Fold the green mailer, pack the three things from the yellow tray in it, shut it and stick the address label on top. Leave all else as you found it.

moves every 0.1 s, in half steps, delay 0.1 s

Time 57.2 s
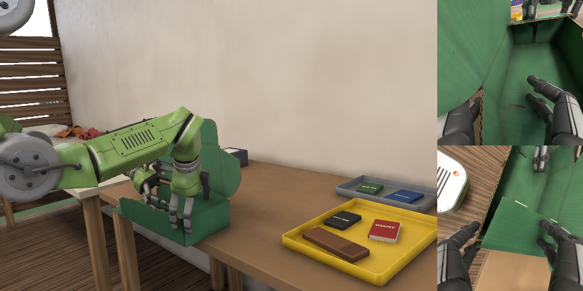C510 R477577456497589545537459584101t519441647i518558647m482557647r482442647e421523378 L457588506574549454439520423056t518536647i518465647m482464647r482536647e370534474

Rt500503500m500502499 Li500505499
hold
R503502503t499503500
R506504506497498501500 Lr500501502
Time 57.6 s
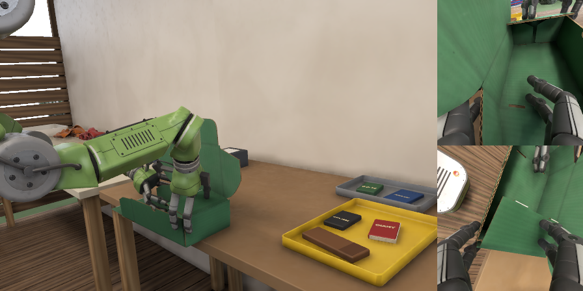C510 R477577457497589545537459584100t519442647i518558647m482559646r482442647e421523378 L457588506574549454439520423056t518536647i518465647m482464647r482536647e370534474

R506512508491496503500m500499501
R505518512481494507500 Li500505499r500501501
R503524511477494507500t500501500
R503526511477494505500
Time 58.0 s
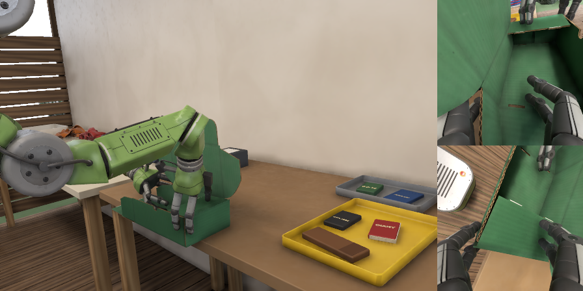C510 R477579458493593537535467588099t518443646i518558647m482560646r482442647e425523382 L457588506574549454439520423056t518536647i518464647m482464647r482536647e370533474

R499526510480492504500m500497500
R497524510480488504500
R493524510480480502500m500495501
R490518512483474501500m500495501
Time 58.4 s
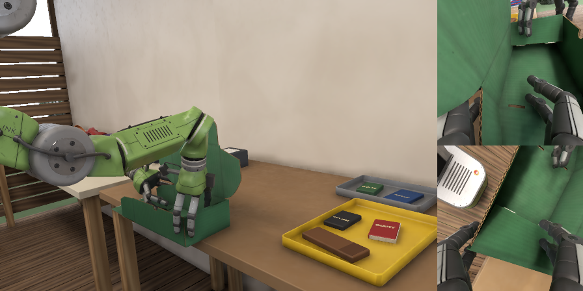C510 R477583459489597523529481594100t518442646i518558647m482561646r482442647e430522388 L457588506574549455439520423056t518536647i518464646m482464647r482536646e370534474

R493512508487480500500m500494501
hold
Rm500495501
R502506501500500500500
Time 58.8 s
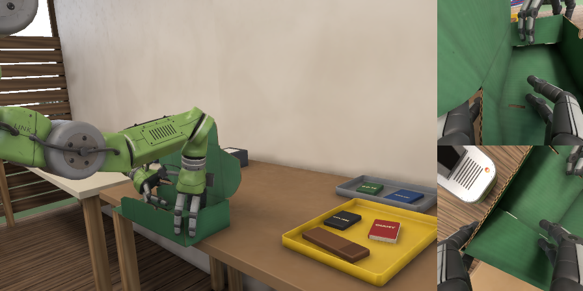C510 R475584460487598515519487597100t518442646i518558647m482559646r482442647e433521393 L457588506574549454439520423056t518536647i518464646m482464647r482536646e370534474

hold
Rt500502501
R500504500m500495502 Li500504500
R496506492498496499500
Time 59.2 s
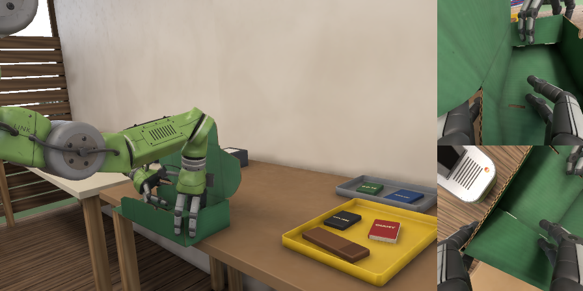C510 R475585460487598516519487597101t518442647i518558647m482558646r482442647e433521393 L457588506574549454439520423056t518536647i518464646m482464647r482536646e370534474

R489508482497492497500
R489508474499486497500
R493506470501478496500t500499500 Lr500500502
R501506471501470496500m500494500
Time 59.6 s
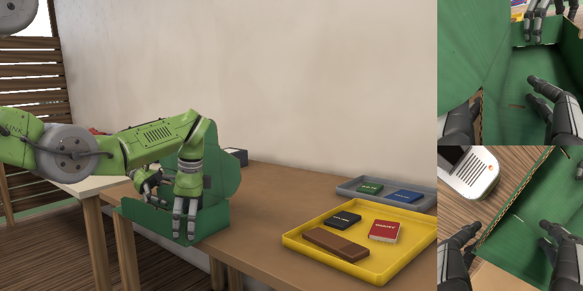C510 R474585456488598515511487599099t518443647i518558647m482559647r482442647e431522390 L457588506574549454439520423056t518536647i518464647m482464647r482536646e370534474

R507504473501464496500t500499499m500493500
R515504480504462495500
R519502485504462495500
R523502493504462495500
